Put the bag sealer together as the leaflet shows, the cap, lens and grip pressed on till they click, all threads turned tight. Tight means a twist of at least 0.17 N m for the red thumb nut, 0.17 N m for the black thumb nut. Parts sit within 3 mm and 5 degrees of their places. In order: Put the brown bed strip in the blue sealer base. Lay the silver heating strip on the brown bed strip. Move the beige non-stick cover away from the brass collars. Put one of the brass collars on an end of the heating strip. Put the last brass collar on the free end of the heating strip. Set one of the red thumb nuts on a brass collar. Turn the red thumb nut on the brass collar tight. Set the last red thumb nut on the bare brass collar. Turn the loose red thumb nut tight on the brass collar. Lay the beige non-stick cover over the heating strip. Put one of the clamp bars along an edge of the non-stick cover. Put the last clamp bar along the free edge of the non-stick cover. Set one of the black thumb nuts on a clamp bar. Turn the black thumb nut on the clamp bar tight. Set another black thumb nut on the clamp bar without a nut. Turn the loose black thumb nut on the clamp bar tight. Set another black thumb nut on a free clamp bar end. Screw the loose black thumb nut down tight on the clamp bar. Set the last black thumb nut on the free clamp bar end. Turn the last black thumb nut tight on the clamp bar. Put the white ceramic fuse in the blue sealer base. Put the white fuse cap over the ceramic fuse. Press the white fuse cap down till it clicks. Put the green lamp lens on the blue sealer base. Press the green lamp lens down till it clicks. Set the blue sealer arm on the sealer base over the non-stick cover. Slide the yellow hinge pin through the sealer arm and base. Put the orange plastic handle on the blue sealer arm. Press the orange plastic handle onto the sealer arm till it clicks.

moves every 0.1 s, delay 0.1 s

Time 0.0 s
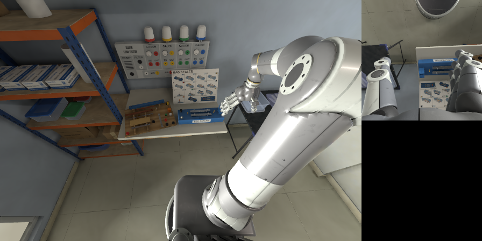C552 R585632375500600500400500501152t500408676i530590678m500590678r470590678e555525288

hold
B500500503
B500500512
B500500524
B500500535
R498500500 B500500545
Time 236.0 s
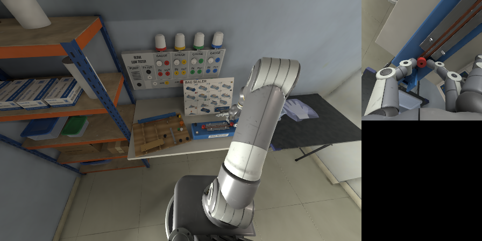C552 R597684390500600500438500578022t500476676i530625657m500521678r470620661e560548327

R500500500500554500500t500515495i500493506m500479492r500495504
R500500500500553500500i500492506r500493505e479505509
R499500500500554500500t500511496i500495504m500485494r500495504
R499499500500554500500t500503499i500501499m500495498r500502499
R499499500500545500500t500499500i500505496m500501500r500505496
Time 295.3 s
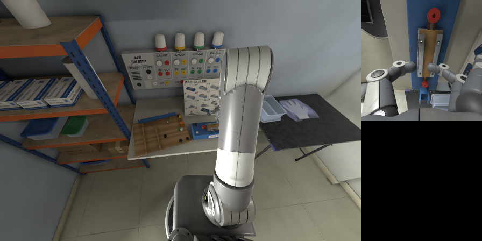C552 R569678381506600500488500599024t500475658i530624657m500523660r470625657e537538318

hold
Rt500499501m500501501
Rt500491509m500510509
Rt500470519m500531518
Rt500446519m500547518
Rt500445509m500551509
Rt500460500m500534501
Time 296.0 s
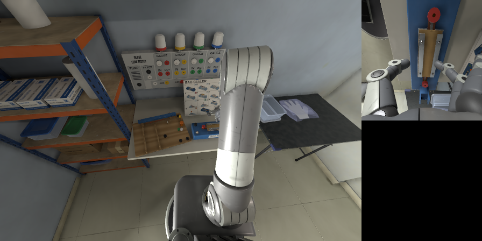C552 R569678381506600500488500599099t500438680i530624657m500561680r470625657e537538318

Rt500478496m500521497
hold
hold
R499497500t500504500m500495500
R498495500t500512500m500488500
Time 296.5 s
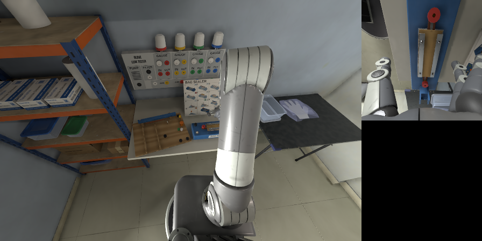C552 R569678381506600500488500599152t500407676i530624657m500589678r470625657e537538317

R495494498500499500500m500489500
R490494497500498501500t500509499m500490500
R484496496500496501500t500508499m500489500
R480498495500495500500t500507499m500489499
R477500495500495500500t500507499m500489499
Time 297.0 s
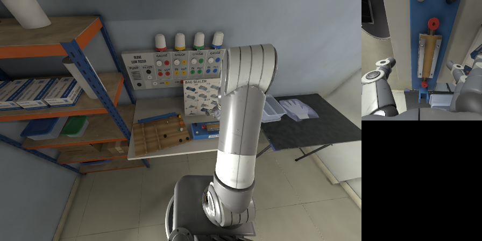C552 R563675380505600501484500599125t500423676i530624657m500571679r470625657e535536313

R476502495500495501500t500507500m500489500
R476503494500494501500t500507500m500487500
R476502494500494501500t500508500m500487500
R476502494500494501500t500509500m500488500
R476503493499495501500t500510500m500488500
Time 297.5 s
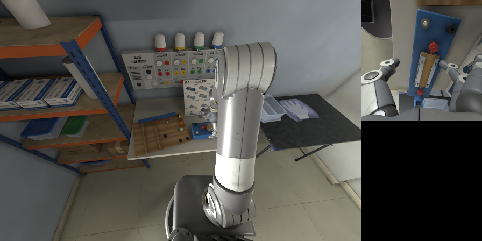C552 R550676376504600502473500596096t500433676i530624657m500552678r470625657e532534310

R476502494499495501500t500510500m500488500
R476502494500494500500t500510500m500488500
R476502494500494500500t500510500m500488500e489499496
R475502494500494501500t500509500m500488500
R475502494500494501500t500511500m500495500
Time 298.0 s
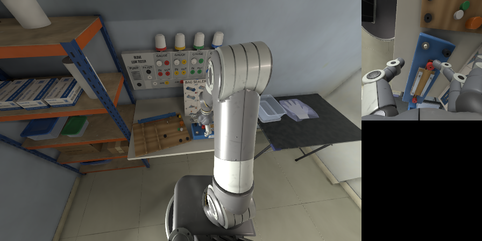C552 R536678373503600501463500593065t500446676i530624657m500535678r470625657e527533308

R476502494500495501500t500511500m500495500
R477503494499495501500t500512500m500497500
R476503494499494501500t500512500
R476502494500494501500t500513500
R476502494500495501500t500502499m500495499
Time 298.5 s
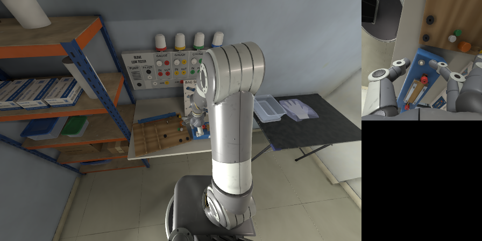C552 R522679369502600501453500588043t500462676i530624657m500528678r470625657e524533306

R477503494500495501500t500507498i500495504m500487497r500496503
R477505495500494500500t500502500i500501500m500499500r500499500
R478508495499494500500t500510498i500497502m500492497r500497502
R480511495499494501500t500503501i500503497m500507502r500503498
R481514496500494501500
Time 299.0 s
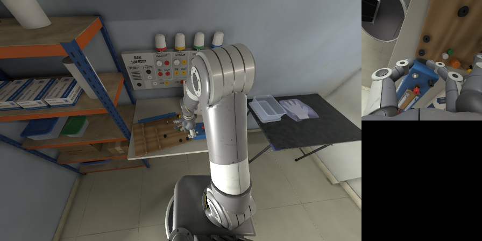C552 R510682366501600500443500582026t500471675i530622659m500520676r470622659e519535308

R483516496500495501500i500503498
R485515496500496501500
R488512496500496501500
R491508498500497501500
R495505498500498500500
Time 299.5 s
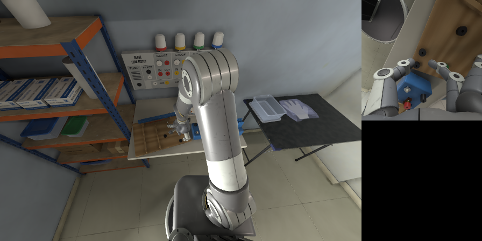C552 R501690364500600500436500577033t500470676i530625657m500527678r470625657e515538312

R498503499
hold
hold
R500500500500497500500
R500501500500493500500
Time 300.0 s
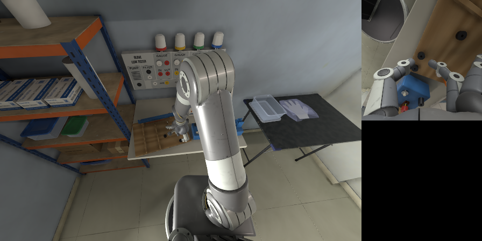C552 R500691364500600500435500576033t500470676i530625657m500527678r470625657e515539312

R500504500500490501500
R500508499500489501500
R501513499500492500500
R500516499500496500500
R500516500
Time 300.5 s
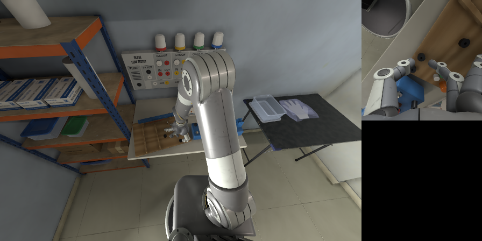C552 R500696364499600500423500564033t500470676i530625657m500527678r470625657e515542317

R500513500
R500509500
R500505500
hold
Rm500501500
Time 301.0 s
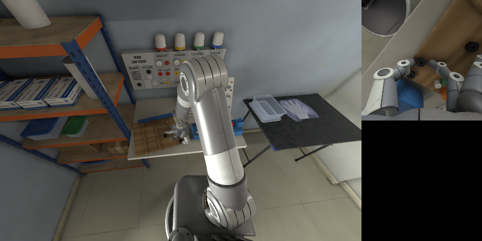C552 R500701364499600500423500564033t500470676i530625657m500527678r470625657e515544320

Rm500496500
Rt500501500m500495500
hold
Rm500495500
Rt500504499m500497499
Rt500506498i500496503m500495498r500496503
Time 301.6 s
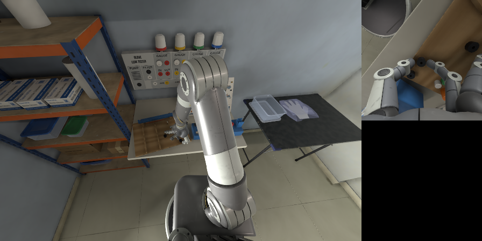C552 R500701364499600500423500564027t500470676i530625657m500521678r470625657e515544320

Rt500505499i500494505m500497499r500494505
Rt500505499i500493506m500497499r500493506
Rt500505498i500492506m500497499r500496503
Rt500506498i500492506m500497499r500496503
Rt500507498i500492506m500496498r500495503
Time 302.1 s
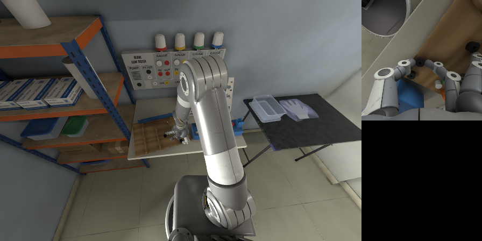C552 R500701363499600500423500564021t500472676i530614666m500517676r470612667e514544320

Rt500507498i500492505m500495498r500497502
Ri500492505r500499501
Rt500508498i500493504m500494498
Rt500507498i500493504m500495499r500502499
Rt500504499m500499500r500501499
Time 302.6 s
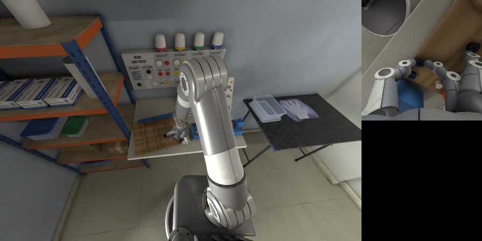C552 R500701364499600500423500564019t500474675i530603672m500517676r470608670e514544320

Rt500503499i500498501m500500501r500502498
Ri500500499m500498500r500504497
Rt500502500i500503498r500507495
R501498500500499500500r500508494
R502494500500498500500t500502500i500504498m500496499r500507495
